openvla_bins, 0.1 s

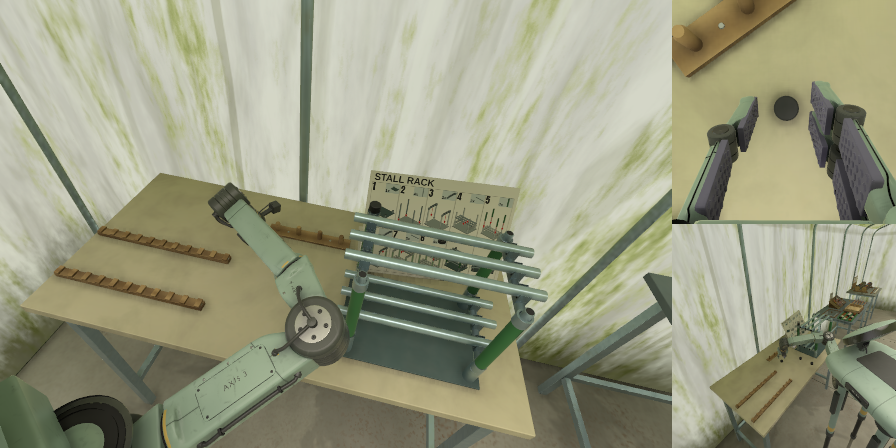R -176 61 939, 25 44 86, 67 56 -49, 43. Base. Camera 781, 9 -71 -70

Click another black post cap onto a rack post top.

128 133 132 128 128 128 91 128 128 128
